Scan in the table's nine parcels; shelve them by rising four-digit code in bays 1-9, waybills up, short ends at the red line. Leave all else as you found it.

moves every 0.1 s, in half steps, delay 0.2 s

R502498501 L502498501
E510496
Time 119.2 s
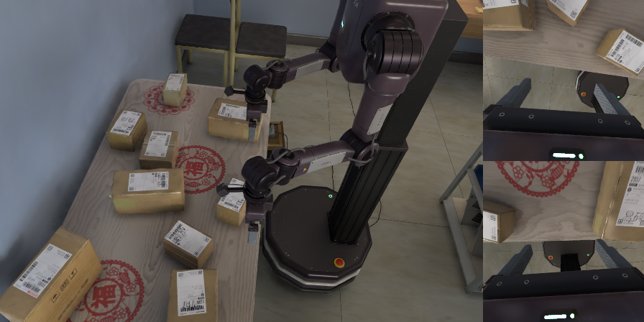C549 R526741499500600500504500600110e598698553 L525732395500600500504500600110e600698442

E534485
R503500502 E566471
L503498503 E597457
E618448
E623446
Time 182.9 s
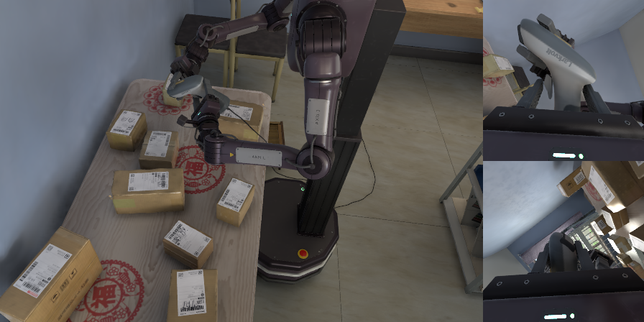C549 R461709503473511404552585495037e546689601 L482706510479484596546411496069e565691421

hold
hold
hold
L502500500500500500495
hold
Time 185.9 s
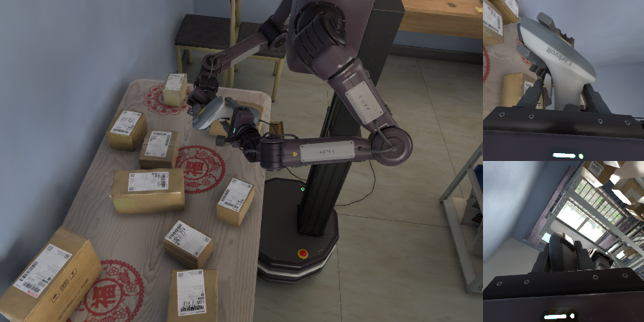C549 R487709465500490400577564494037e545695581 L504703478455517588515405526069e605667414

R560494426486486482500 L550494439486486482500e548490577
R537494455492490490500 L531496463492490490500e523498547
R514498488498496496500
hold
L500498504500502500495
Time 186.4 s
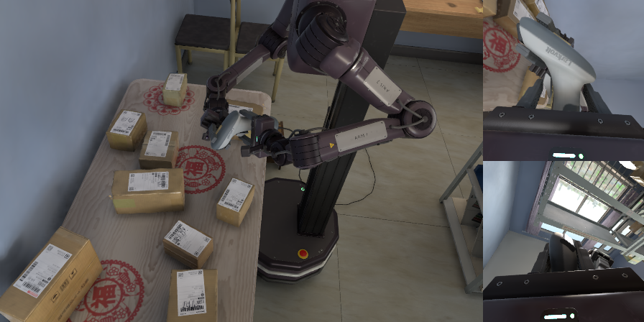C549 R501708447510479403585553497037e544696566 L515702463448533579498407537069e621661431

hold
hold
hold
hold
hold
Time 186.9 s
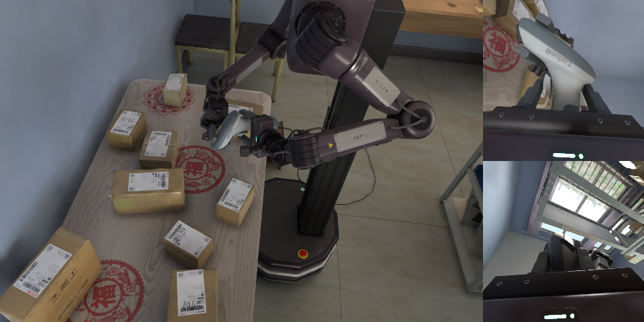C549 R501708447510479403585552497037e544696566 L515702464448533579499407537069e620661431

L502498502500500500495
hold
L502500502500498500495
hold
L502500502500500500495
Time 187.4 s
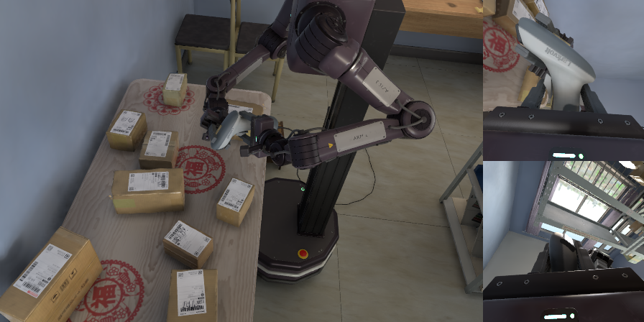C549 R501708447510479403585552497037e544696566 L515702464448532579499407537057e620661431

hold
L502500500500500498495
hold
hold
hold
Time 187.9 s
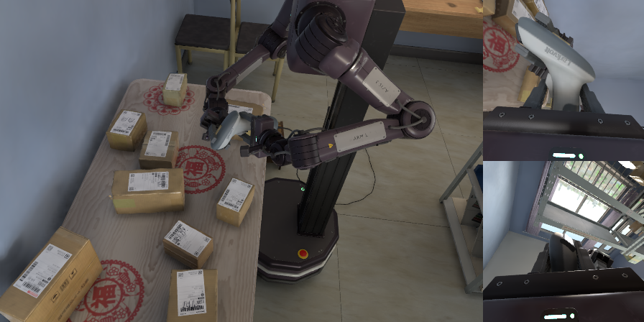C549 R501708447510479403585552497037e544696566 L515702464448532579499407537056e620661431

B500501500
B500505501
B500512502
L502500498 B501519503
B501526504
B501533505
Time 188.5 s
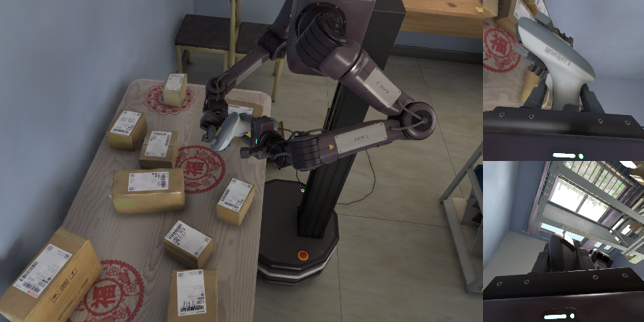C549 R501708446510478403585552497037e544696564 L515702462448533579499407537056e620661428

B501539506
B502544507
B502548508
B501552508
B501554509
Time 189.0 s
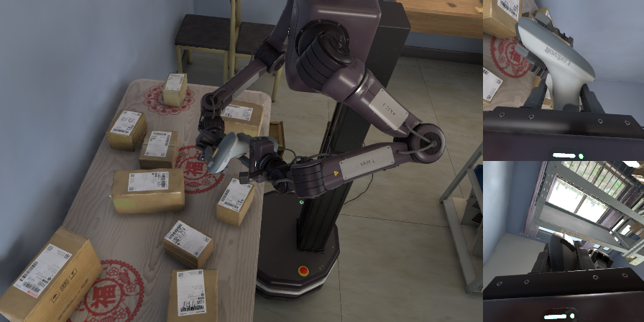C549 R500708424512479403585552499037e540696544 L514702441446532578498407537056e620661410

B502556509
B502558509
B502558509
B502557509
B502555509
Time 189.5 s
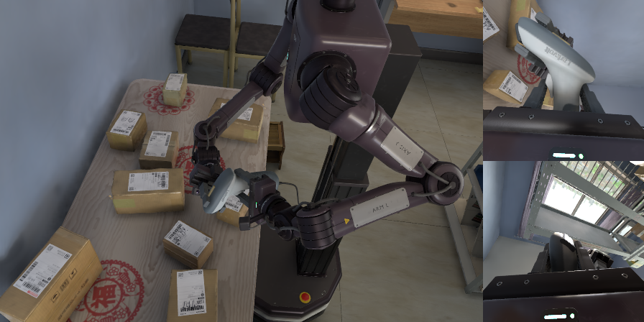C549 R499708387516479404585552502037e536696512 L513702405444532576497407537056e619661381

B501552509
B501549508
B501545507
B501539506
B501533505
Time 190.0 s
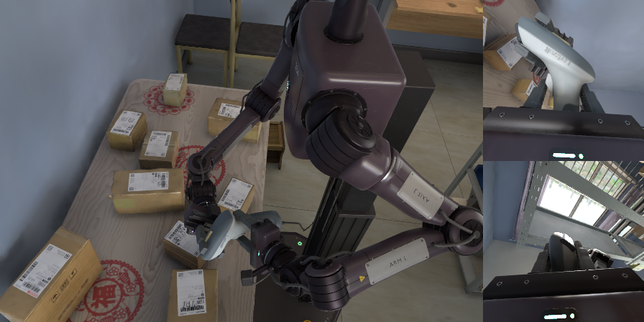C549 R500708356519479404585552505037e532696481 L513702373441532574495407537056e620661353

B501527504
B501520504
B501513503
hold
hold
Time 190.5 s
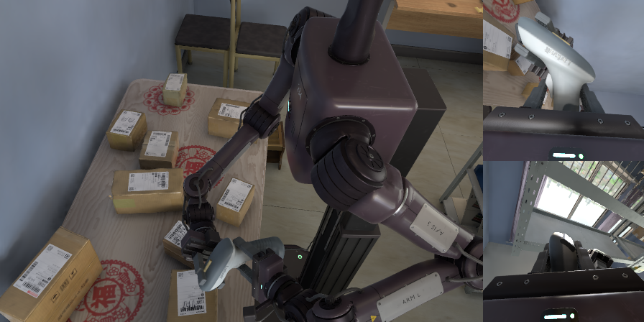C549 R500708339521479404585552507037e531696463 L513702357440532573495407537056e621661337

hold
hold
hold
hold
hold
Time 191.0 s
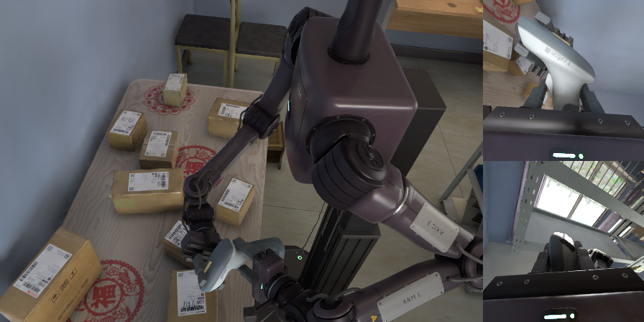C549 R500708339521479405585552507037e530696462 L513702357440532573495407537055e621661336

hold
hold
R486496545507506507500 L492496541507506507514
R470496588517514514500 L481492579517514514500
R465494605519516514500 L478490594519516516500
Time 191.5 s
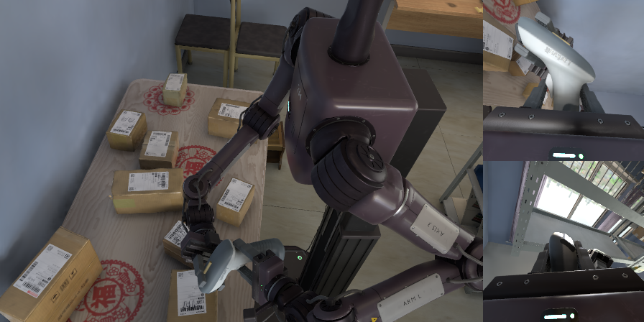C549 R500708338521479405585552507037e530696462 L513702356440532573495407537056e621661335

R467494605517516514500 L480490593519516516500
R467494603519516516500 L480492589521516516500
R467492599519514516500e521482584 L480494587521516516500
R467492598519514516500e519476582 L480492587519516516500
R465492599519516516500e523472578 L480492587519516516500
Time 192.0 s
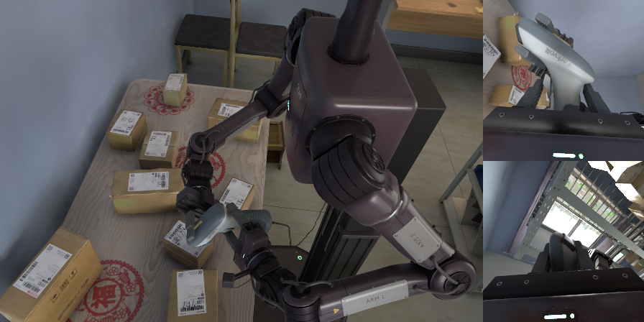C549 R490707368507500400576564506037e539696485 L506700382449508586514403517070e613672335

R467492601519516514500 L480492587519516516500
R469490602519516514500 L480492589519516516500
R469490600519516516500 L480494587519514516500
R471490600519516516500 L480494585519514516500
R471490600519516516500 L480494585519516516500
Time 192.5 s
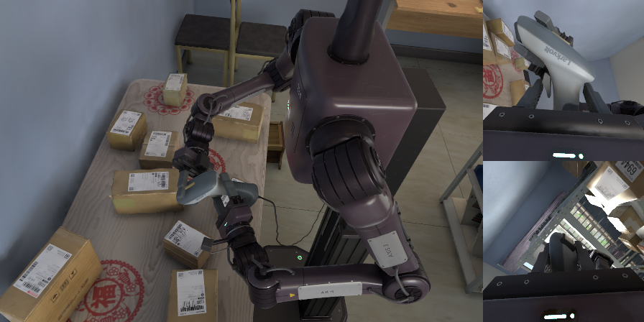C549 R481705396491519402567574508037e546688507 L500698406463484592530405496070e599686338

R471488598519514516500 L481494583519516516500e417540533
R471488596519514516500 L481496583519516516500
R474488590517514514500 L481496577517514516500
R485492555509510507500 L490496545509508509500
R499496514504504502500 L499498512
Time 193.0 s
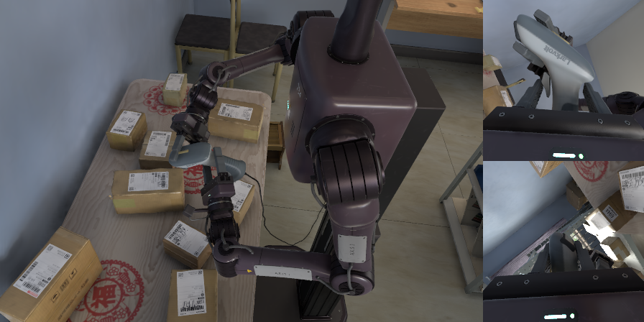C549 R472702424473533410556582514037e554674524 L494697430481463591542413473070e577697346

hold
L505498492500500500495
hold
R500500500
hold
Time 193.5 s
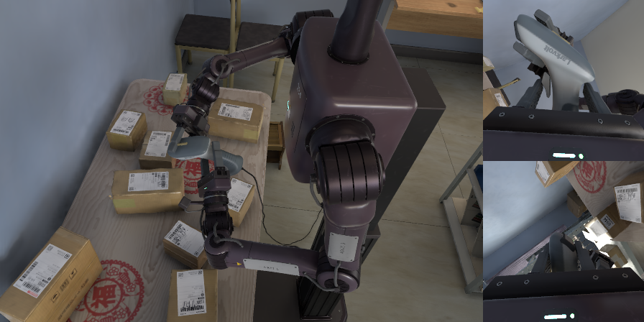C549 R471702428469536412554583515037e557670527 L493697434484460590543415470070e571699348

L502500498500500500495
L502498498500500502495
R502498498 L504498496500500502495
L504496498500500500495
L502498498
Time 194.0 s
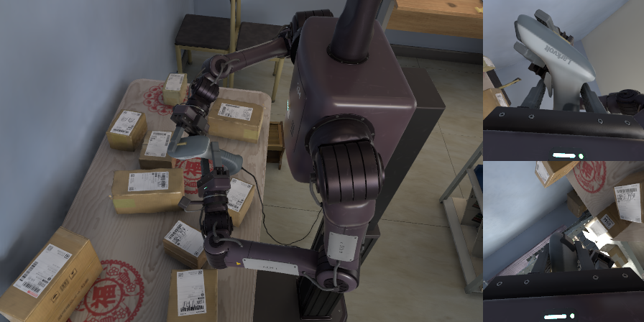C549 R471702428470535412554583514037e557670527 L493697434484460590544415470058e571699348

L502498498502502500495
hold
hold
L504498496500500500505
hold
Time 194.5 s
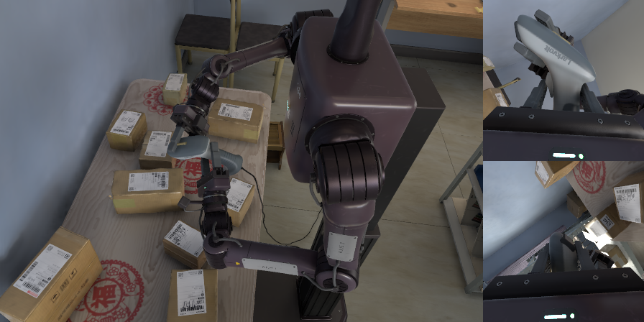C549 R471702428469536412555583514037e557670527 L493697434484460590543415470055e570699348

hold
hold
R513504463490494495500 L511500467492494495515
R525508426483488488500 L522504436485490491500
R530510408481486486500 L525504420483488488500
R530510408481488486500 L525504420483488488500
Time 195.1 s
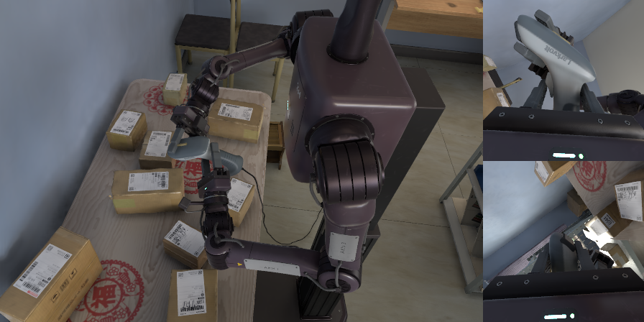C549 R471702425471534410556582513037e556672526 L493697432482463591542413473055e574698346

R530510412479488486500 L525504424483486488500
R529508420481486488500 L520504432483488488500
R519502449489492493500 L514504459491494493500
R508500483 L505502486
hold
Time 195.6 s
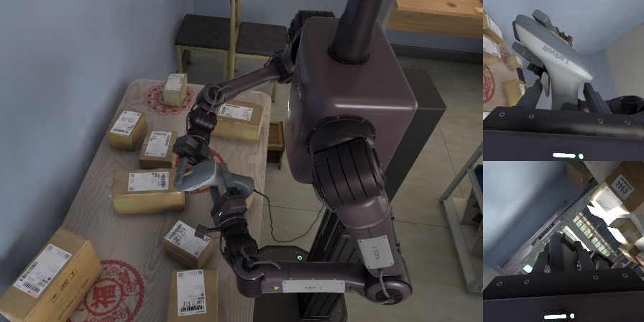C549 R479705401486519403564577506037e550685512 L500699411468483593534406494070e593689338

hold
hold
L502498498500498500495
L502498498
hold
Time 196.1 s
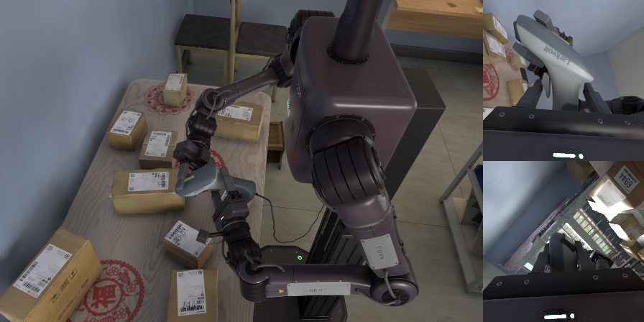C549 R480706399487518402564576505037e550686511 L500699409467484593533406495070e594689337

hold
hold
L502498500500502500495
Le497504506
L504498500500500502495
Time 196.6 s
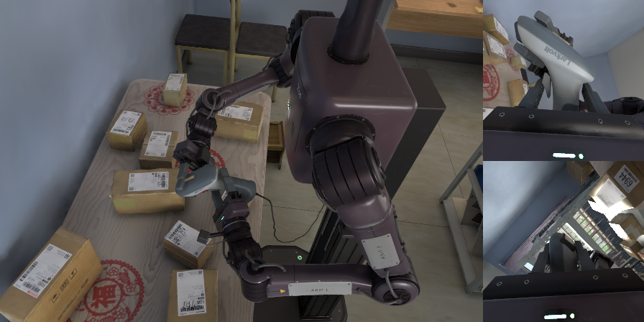C549 R480705399487518402565576505037e550686511 L500699409466484593533406495065e595689337

hold
L504498500500500500495
hold
R500498500500500500500 L502498500500500500495
hold
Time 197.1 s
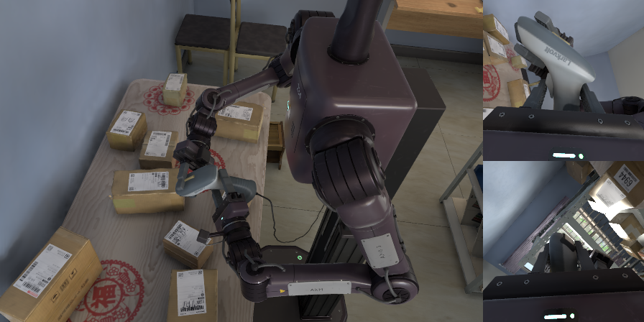C549 R480705399487518402565576505037e550686511 L500699409466484593533406496056e595689338

hold
hold
L504498498
R503498494 L505498494500500500514
R503494462493494493500 L503494466493496493500
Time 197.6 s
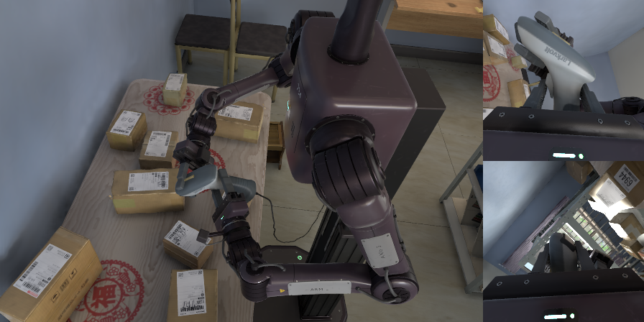C549 R480705399487518402565576505037e550686511 L500699409466484593533406496055e595689338

R507490424483488488500 L502486434485490489500
R509486402479486486500e454532434 L501484416481486486500
R511484399479486484500 L500484414479484486500
R513484403479486484500 L499484416479486486500
R512482405479486484500 L499484418479486486500
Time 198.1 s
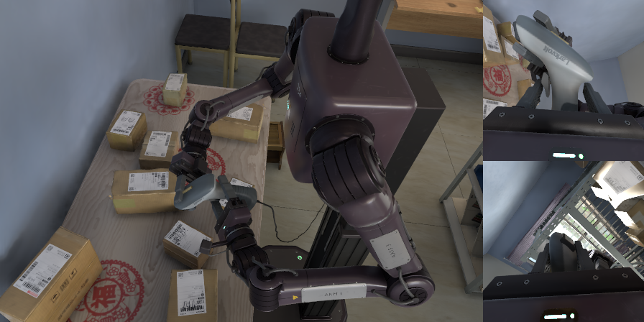C549 R481703386495508400569572502037e543691501 L500697397459496591526404507069e601684335

R512482405481486484500 L501484420479486486500
R512482411481486484500 L501486424481486486500
R509486445487492489500 L500490450489490491500
R504494482 L501496484
hold
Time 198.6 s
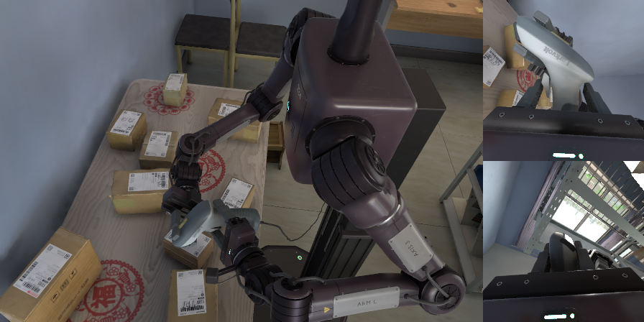C549 R483699359509488401579561499037e532696478 L499693374449520583510405529069e608675329

L501498508500500502495
L502498504
hold
hold
L502500500500500500495
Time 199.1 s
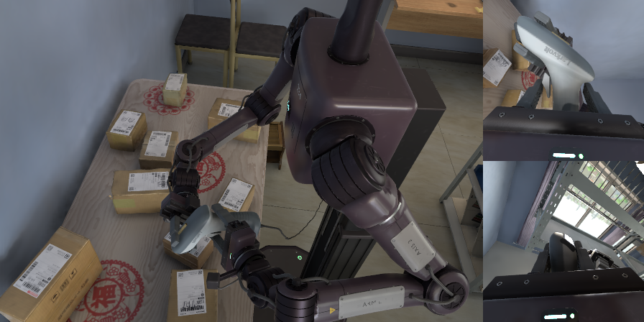C549 R483699356509486401580560499037e532696476 L499692372447522582508405531069e609675329

hold
L504496504500500500495
hold
L504498502500500500495
hold
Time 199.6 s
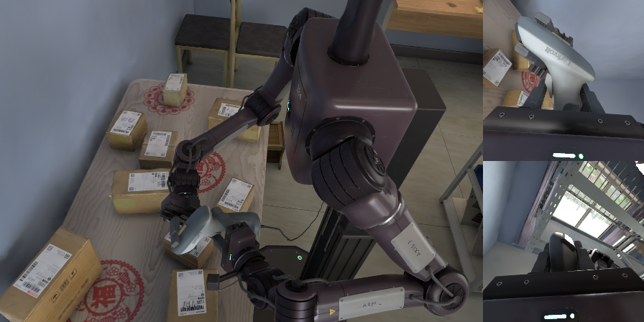C549 R484699356509486401580560499037e532696476 L499692372447522582508405531056e609675329

hold
hold
R460490500501506510500 L466496499501508512514
R418482501502514522500 L430494494502514522500
R402480497502516524500 L413494490502514526500
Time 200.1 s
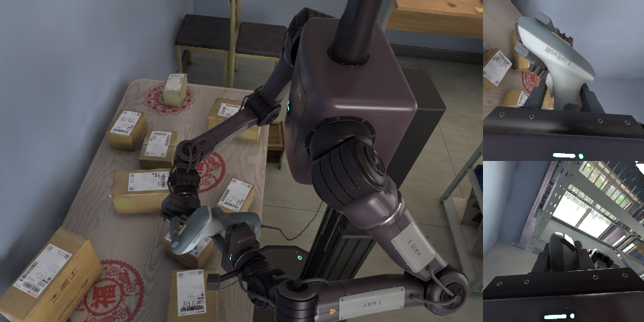C549 R484699356509486401580560499037e532696476 L499693372447522582508405531056e609675329

R404480498502516526500 L415494490502514526500
R410476500502516526500 L420492493502514526500
R416476501502516526500e447468487 L422490493502514526500
R416476501502516526500e447466485 L422490493502514526500e386512468
R414478500504516524500 L420492493502514526500
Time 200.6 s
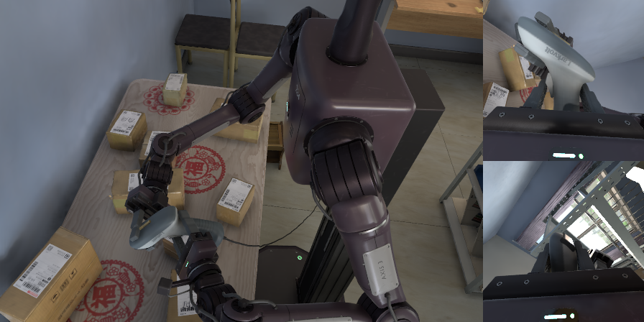C549 R458694356499489401563577491037e518690472 L477692369455509589534410526056e583685315

R414478500504516524500 L418494493502514526500
R414478500502516526500 L417496491502514524500
R416476499502516526500 L418496491502514524500e376458469
R424476501502516522500 L426496492502512524500e382448476
R456484502501510512500 L457496492501506516500e425466489
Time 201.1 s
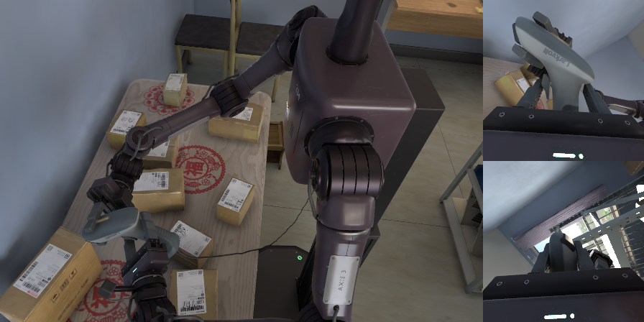C549 R434688355488490401540591486037e505681467 L454690366468497595559421517070e551684307

hold
hold
L508496503498500500495
R504496502
hold
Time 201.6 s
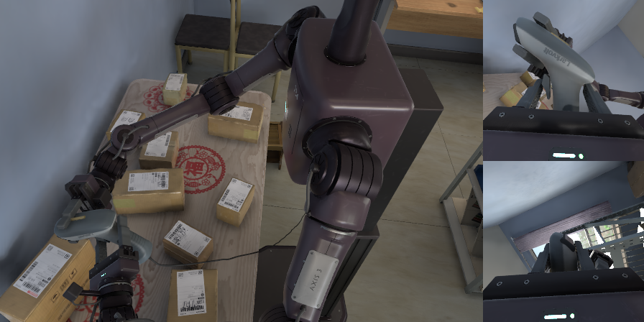C549 R423686355482489402529595484037e500676464 L443690364475492596569428512070e536677304

L500498504
L502496504500500500495
L504496504500500500495
L506496505500500500495
R502498502498500502500 L506498503500500500495
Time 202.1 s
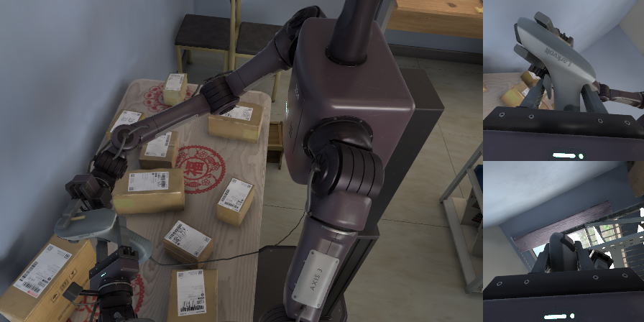C549 R423686355482489402529594484037e500675464 L443690364475493597568428512063e536676304

R502496502 L504498502
L502498502500500500495
hold
hold
hold
